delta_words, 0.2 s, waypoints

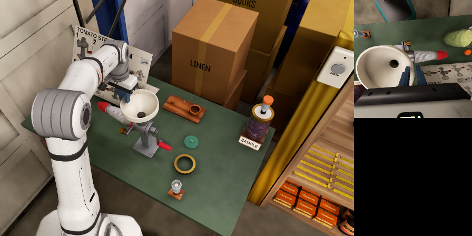R -183 832 698, 0 100 0, -88 0 47, 16. Camera 1111, 1 81 59, 100 -2 0

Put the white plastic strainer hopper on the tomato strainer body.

R up 18
